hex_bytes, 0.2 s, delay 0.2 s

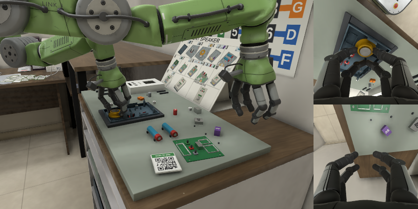R 252 217 503, 19 98 7, -35 0 94, 34, tips 18 -25 147, 18 25 147, -18 25 147, -18 -25 147. L -128 277 667, 14 98 16, -83 3 55, 32, tips 18 21 145, 18 -26 146, -18 -4 146, -18 6 146. Base. Camera 1184, 0 36 93, 100 -1 0

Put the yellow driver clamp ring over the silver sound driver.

7FB7FD808800800800BAA8008008008008008008008008008008008007DD7D9770800800800DDE7FB8298158007D58188007BB82580084982A800800800
